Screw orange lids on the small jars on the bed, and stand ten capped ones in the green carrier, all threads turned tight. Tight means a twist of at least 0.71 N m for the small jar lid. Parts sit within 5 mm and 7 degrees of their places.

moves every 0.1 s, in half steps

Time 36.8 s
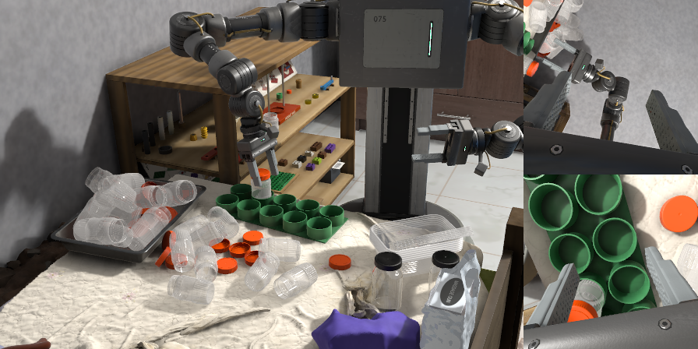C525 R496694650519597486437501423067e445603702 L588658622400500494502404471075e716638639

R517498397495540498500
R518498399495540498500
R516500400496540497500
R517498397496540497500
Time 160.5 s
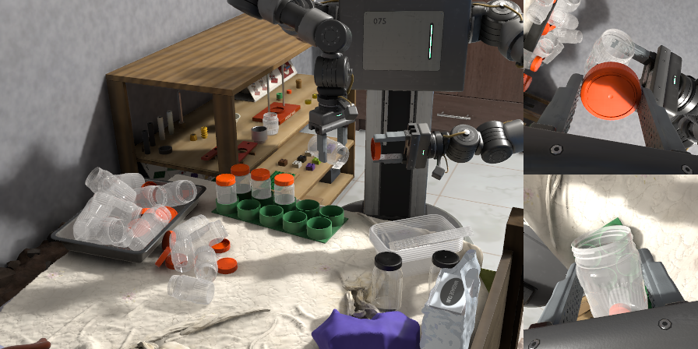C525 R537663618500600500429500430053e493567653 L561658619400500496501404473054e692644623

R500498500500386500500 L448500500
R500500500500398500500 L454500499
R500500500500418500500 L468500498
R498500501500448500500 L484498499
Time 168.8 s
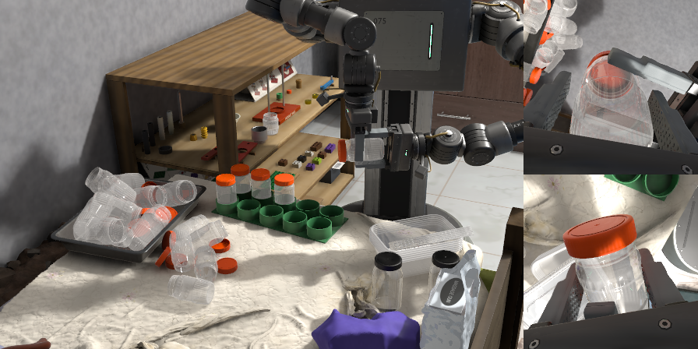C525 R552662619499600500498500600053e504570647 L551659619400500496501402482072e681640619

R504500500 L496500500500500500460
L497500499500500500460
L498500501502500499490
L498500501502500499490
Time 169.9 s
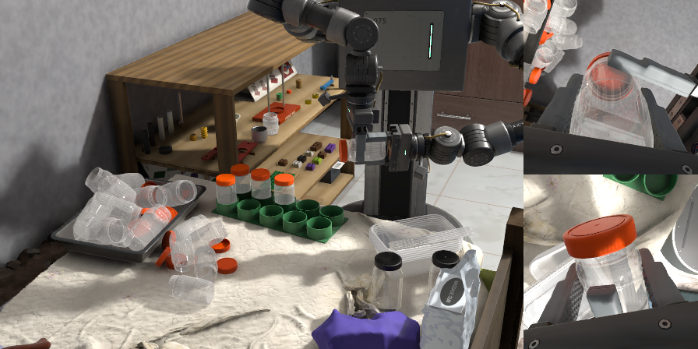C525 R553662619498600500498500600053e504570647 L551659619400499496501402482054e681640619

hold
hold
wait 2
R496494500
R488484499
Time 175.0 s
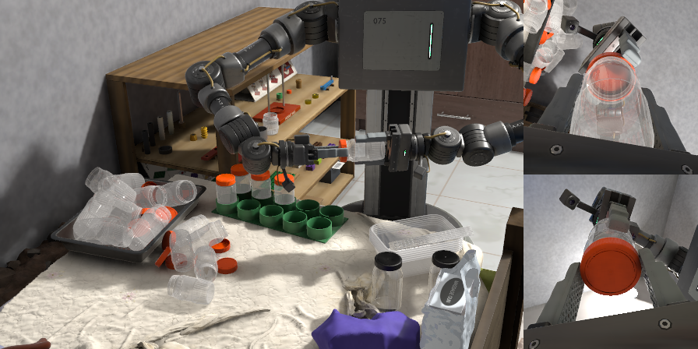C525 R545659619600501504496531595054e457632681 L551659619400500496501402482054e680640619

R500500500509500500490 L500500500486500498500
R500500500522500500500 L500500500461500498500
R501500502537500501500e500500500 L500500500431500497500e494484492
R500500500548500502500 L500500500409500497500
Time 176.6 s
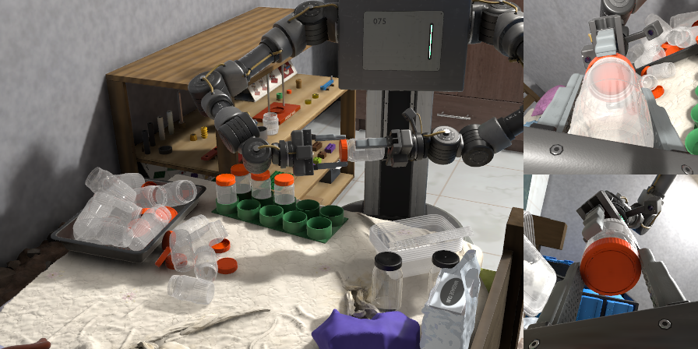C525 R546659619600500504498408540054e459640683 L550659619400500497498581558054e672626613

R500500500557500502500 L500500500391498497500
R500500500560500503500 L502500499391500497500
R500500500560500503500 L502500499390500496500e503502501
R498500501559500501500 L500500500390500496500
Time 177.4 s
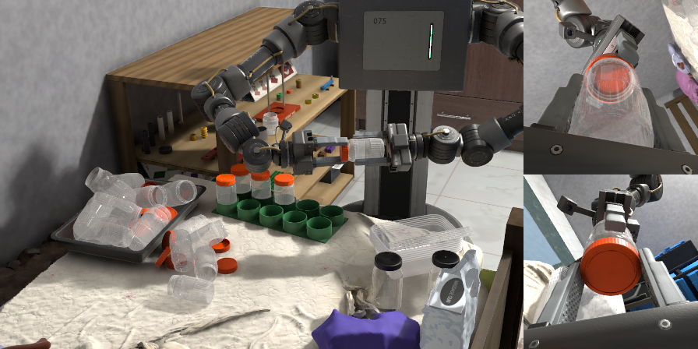C525 R546658619600500503501408460054e461644683 L550659619400500496503563422054e672626613

R498500501532500502500 L500500500438500498500
R500500500525500501500 L502500499454500499500
R500500500518500500500 L502500499470500499500
L502500499484500499500
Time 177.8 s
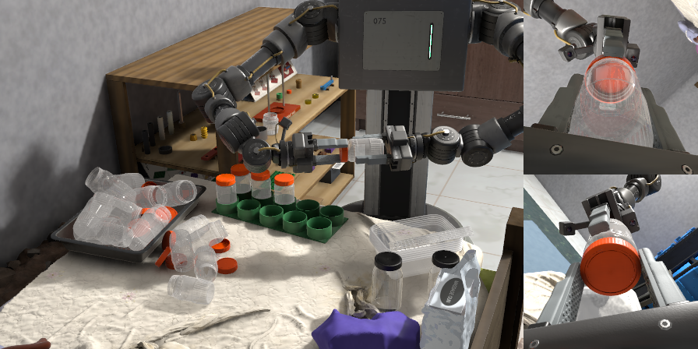C525 R546659619600500503502415447054e461645683 L550659619400500496503540408053e672626613

hold
hold
R498500501510498502500 L500500500489500501500
R498500501514498502500 L500500500482500500500
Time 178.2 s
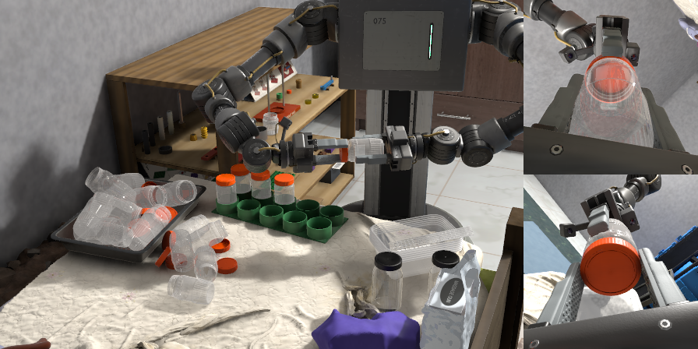C525 R546659619600500504502416446054e461645683 L550659619400499496503536407053e672627613

R498500501516500501500 L502500499479500499500
R500500500516500501500e508512498 L503498501481500498500
R498500501 L503498501486500498500
hold
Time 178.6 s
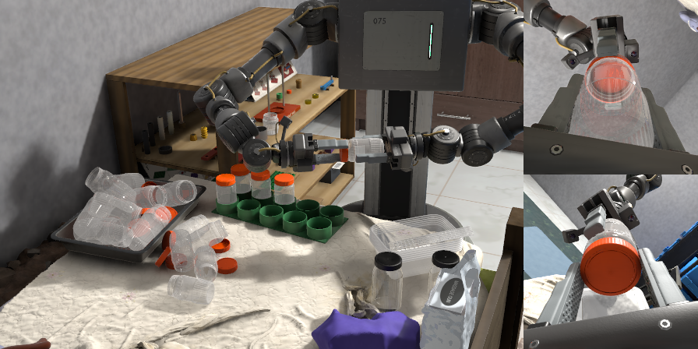C525 R546658619600500504502419441054e462646682 L550659619400500496504529404053e672626613

L500500500
hold
L502500499494500501523
hold
hold
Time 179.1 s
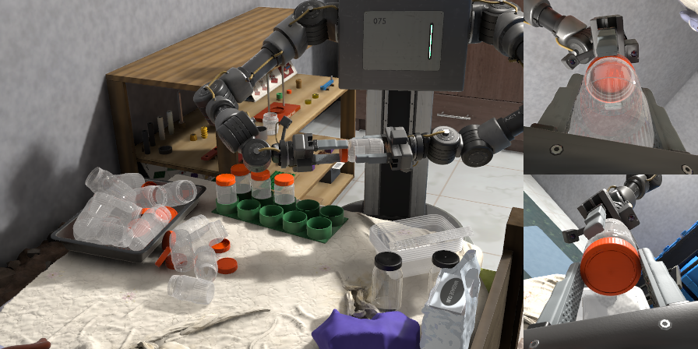C525 R546659619600501504503420440054e462646682 L550659619400500496504528404061e672626613

hold
hold
hold
R502498499496500500500 L501500502
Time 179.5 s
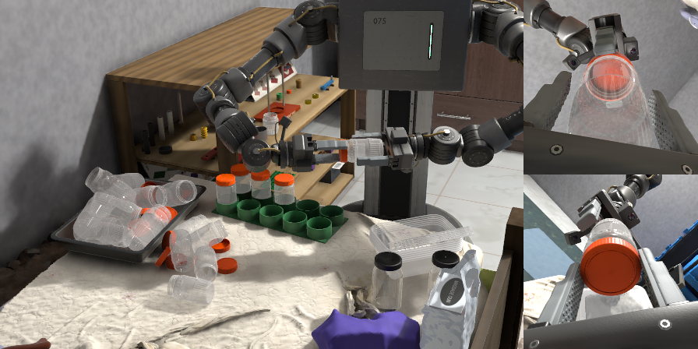C525 R545659619600500504503421439054e462646682 L550659619400500496504526404076e672626613

R502498499472500498500 L513500503
R500500500445500497500 L528500502
R501500502418500497500 L553500502e562504511
R501498502397500496500 L575500502e586506519
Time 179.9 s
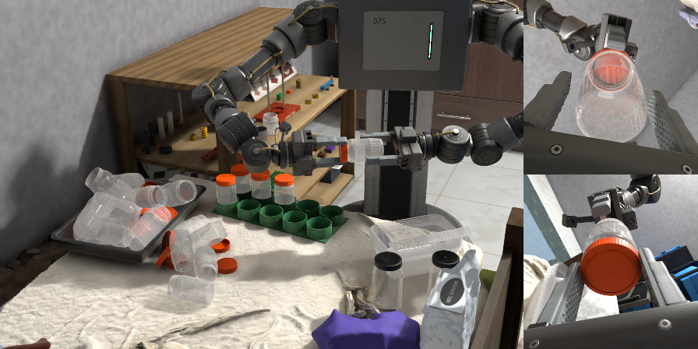C525 R546659619600500504501402480054e461645682 L558659619400500496504526404076e678626614

R501498502388500496500 L591500503e593500524
R500500500390500496500 L589498504e597502531
R500500500406500496500 L572498504e578502530
R498500501425500498500 L551500503504502500500e557498523
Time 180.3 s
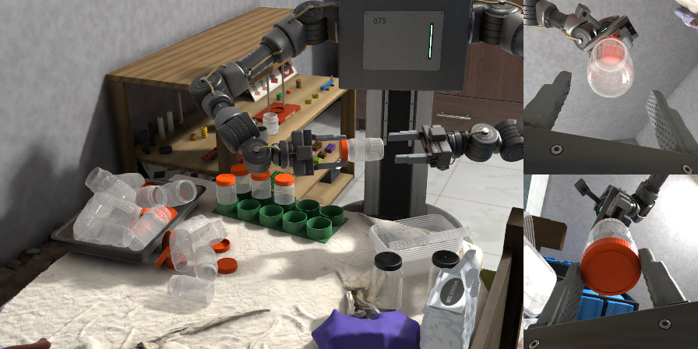C525 R546658619600500504498414550054e459641682 L575659620400500496504527404076e697627620

R497502504457500504500 L525500501525502501500
R495504507485500510500 L507500501550500501500
R494508514497500517500 L500500500578500503500
R491510522499500525500 L500500500596500503500e504506503
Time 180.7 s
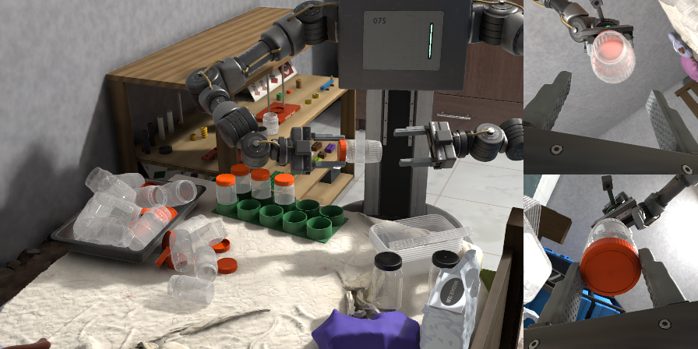C525 R545660621600509504505421561054e457637683 L577659620400500496503564423076e701628622

R488512529498500532500 L500500500603500504500
R485514532499500538500 L500498500607500504500
R485516532499500538500 L500500500605500503500e505506504
R485514532499500538500 L500500500605500503500
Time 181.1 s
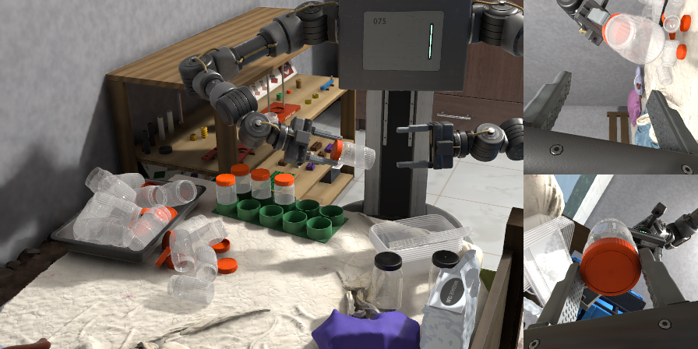C525 R542663628594535503526426562054e452628686 L577659620400500496501599488076e702630623

R484516535500498540500 L500500500607500504500
R482516534499498541500 L500500500607500504500e505508504
R482514534498500539500 L500500500605500503500
R481512532499500538500 L500498500606500504500e504504503
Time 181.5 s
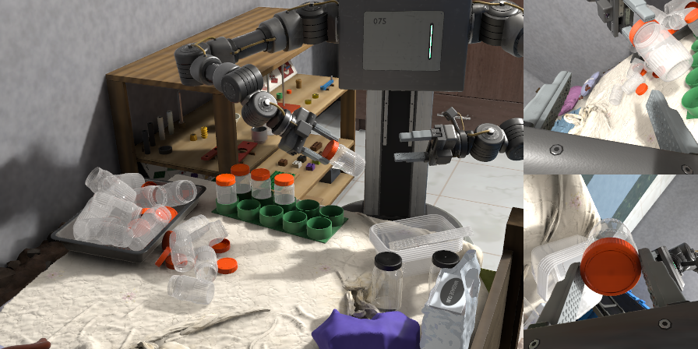C525 R538666635580560502546437562054e450620688 L577659620400500496498580560076e703631624

R479514533499500538500 L501500502607500504500
R482514534500498540500 L500500500607500504500
R482512534500500540500e503460485 L502500499605500503500e505508506
R481510532498500539500 L502500499605500503500
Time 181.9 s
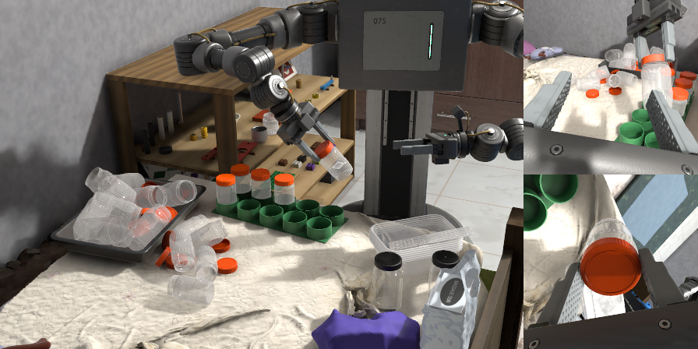C525 R534669641560580502562453563054e450612686 L577659620400500497497516599076e704633625

R479510533498498539500 L500498500605500503500e505506504
R479512533499498538500 L498500501605500503500
R479510533500500540500e522454464 L500500500607500504500e502506504
R479510533500500540500e524438459 L503502501607500504500
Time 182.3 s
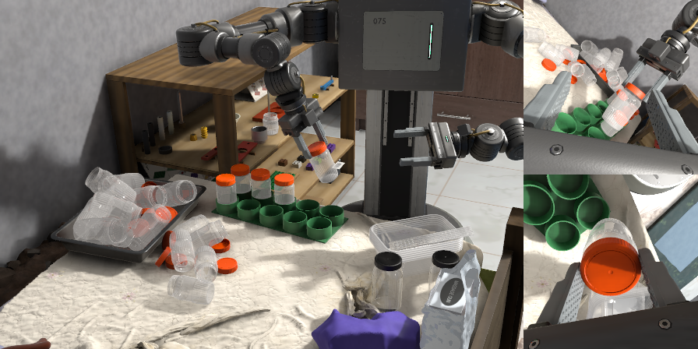C525 R529671648535594501572473563054e453605680 L577659620400500497497443582076e705635626

R479508533500500540500e534428453 L500498500606500504500
R479508533499500538500e543428451 L500500500605500503500
R480506531499500534500e544434455 L500500500605500503500
R481504525499500530500e548442458 L500500500603498504500
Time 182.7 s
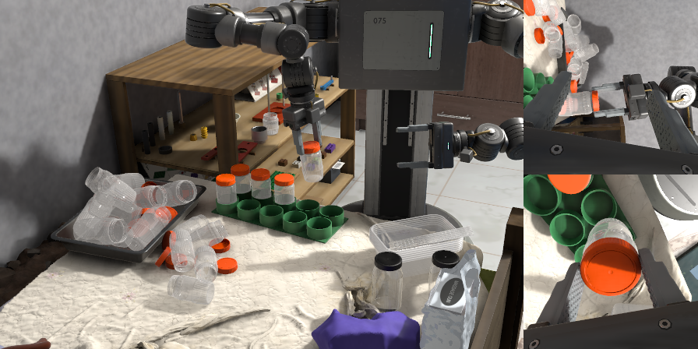C525 R525673655509600500577493563054e461590671 L577658620400500497499402520076e706636627

R487504518500500522500e541456466 L500500500589498504500
R492502511500500513500e528472479 L500500500569500503500
R496500506501500506500e515484490 L500500500541500501500
hold
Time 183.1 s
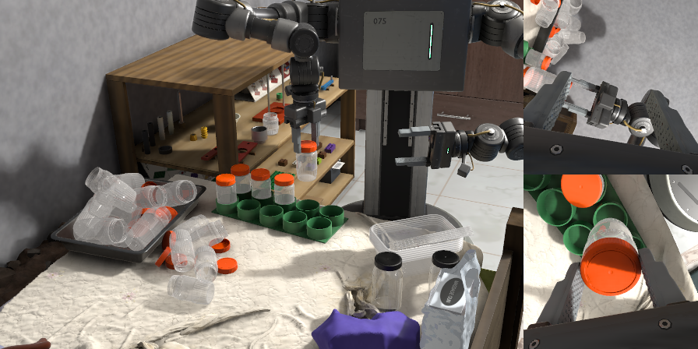C525 R523673657500600500577500563054e467584666 L577659620400500496501402478076e706638628

hold
R500500500
R500502500
R500508500
R500516500e504500495
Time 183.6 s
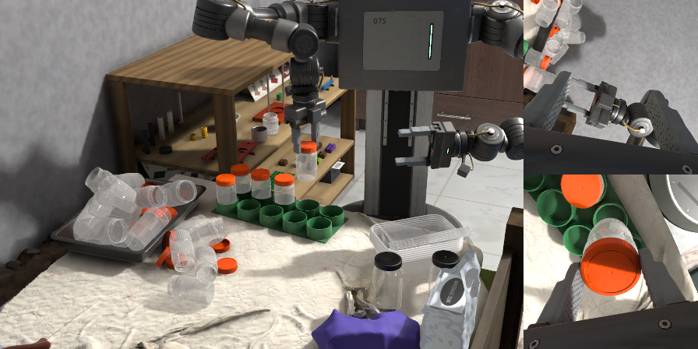C525 R523674657500600500577499563054e467584666 L577659620400500496501402478076e706638628

R500536500e506508490
R500554500e502530486
R500572500499500498500e499560485
R500582500e497570486
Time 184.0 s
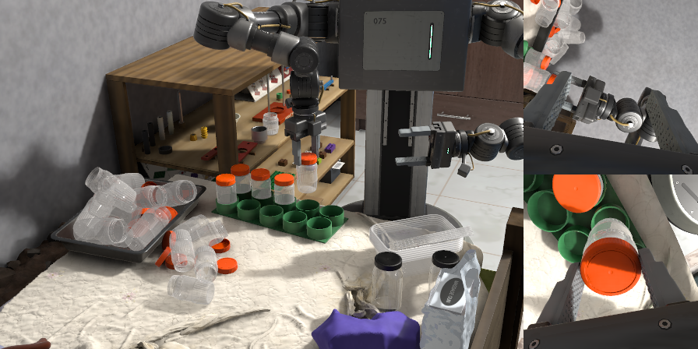C525 R523684657501600500577499563054e468590663 L577659620400500496501402478076e706638628

R500582500e503570487
R500572500e503564492
R500554500e502548495
R498538501e501528497
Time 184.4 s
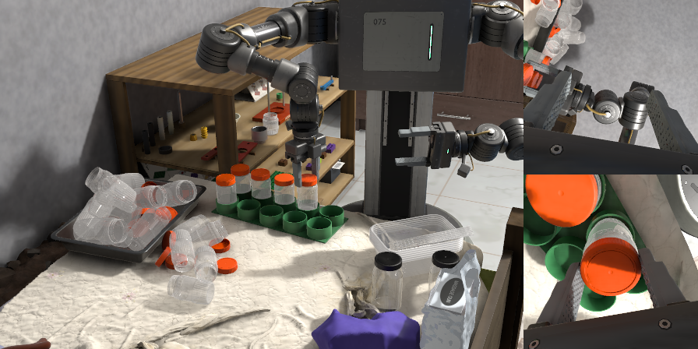C525 R523699657501600500577499563054e468603661 L577659620400500496501402478076e706638628

R500522500e499518498
R500512500500500500510e498514501
Re500502500 L500498500
hold
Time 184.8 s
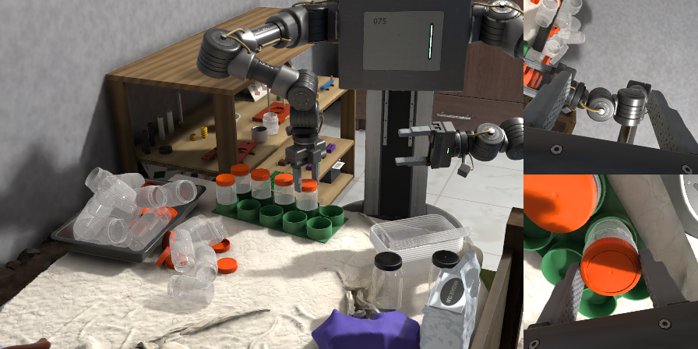C525 R523702657501600500577499563060e468606661 L577658620400500496501402479076e706638628

hold
R501500502
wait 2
R500500500
hold
R500498500
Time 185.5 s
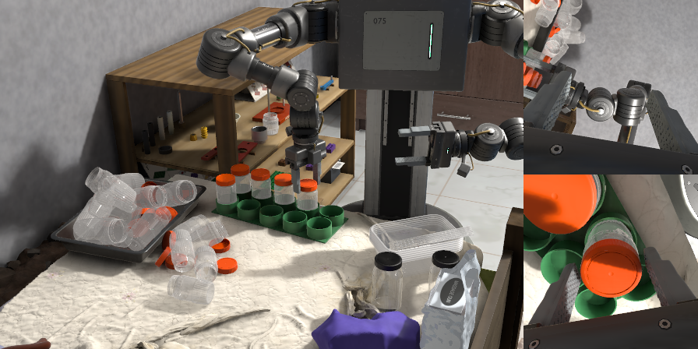C525 R523703657501600500577499563064e468606661 L577659620400500496501402478076e706638628

R500488500
R496476497500500500497
R487464488498502501500
R475460477496506502500
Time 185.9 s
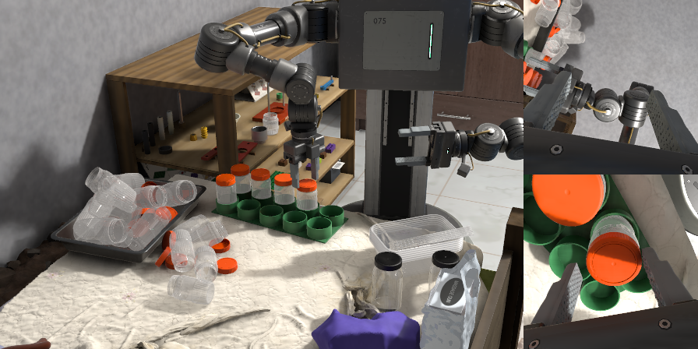C525 R522698656501600500578499563061e467602662 L577659620400500496501402478076e706638628

R455464460495510503500
R437474447493512504500
R422486434490516503500
R414496427488518504500
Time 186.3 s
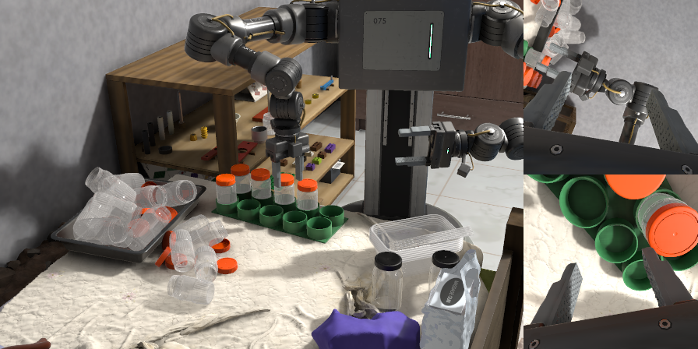C525 R507693644499600494584505554061e460598670 L577659620400500496501402478076e706638628

R412500424488518504500e472496537
R413500423488518504500e479496529
R412500424488518504500e484500522
R412500424487518505500
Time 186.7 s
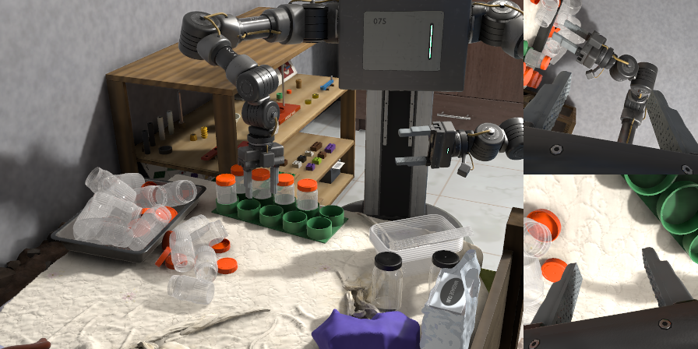C525 R489692628495599487590510543061e456597676 L577658620400500496501402479076e706638628

R410500425487520505500
R413500426487518502500
R413500423487518502500
R416504424486518503500
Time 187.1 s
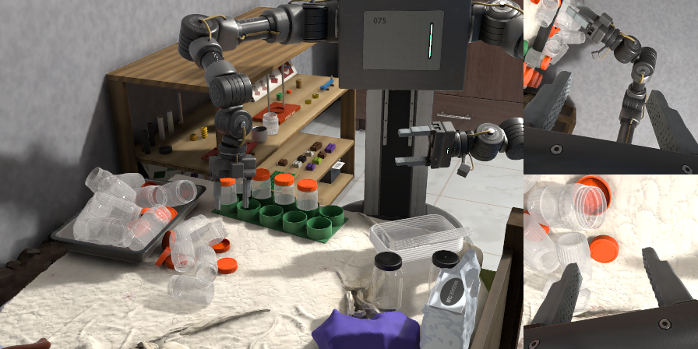C525 R471693612492597479595514529061e454599678 L577659620400500496501402478076e706638628

R426518430486518503500e509516487
R436534436487518500500e512528480
R456550448487516502500e515538477
R472558463489514501500e515540481
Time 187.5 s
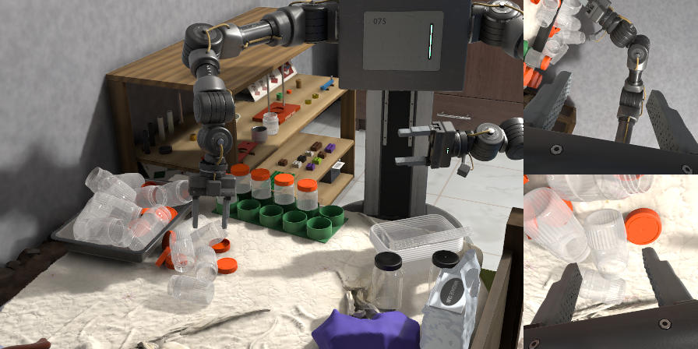C525 R459699601489596473597517517061e457605674 L577659620400500496501402479076e706638628

R487550475491510500500
R495534485494506501500
R501518493
hold
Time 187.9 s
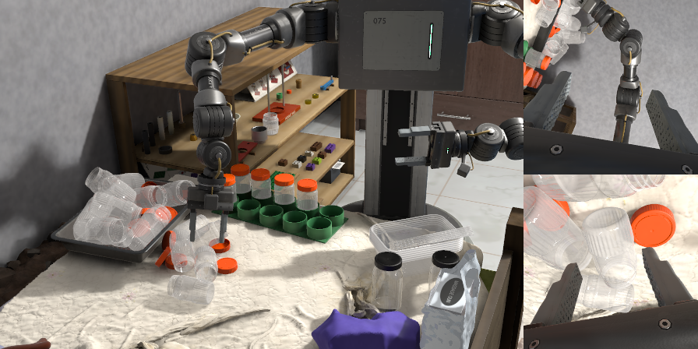C525 R457706597487594469598518512061e459610671 L577659620400500496501402478076e706638628

hold
hold
R500504491
R503508479500502500500
R503518467
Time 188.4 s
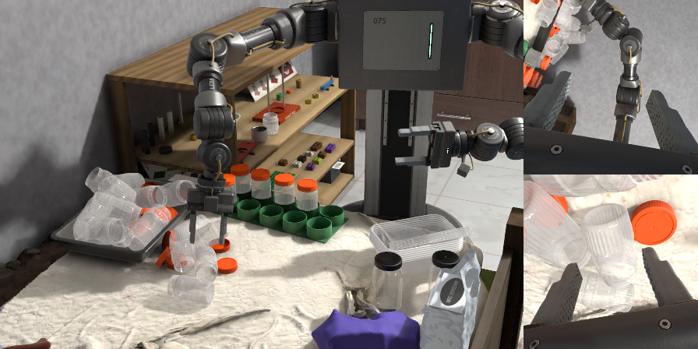C525 R457707595487594469598518511061e461611670 L577659620400500496501402479076e706638628

R501526459500502500500
R499538458
R497544463
R494542476
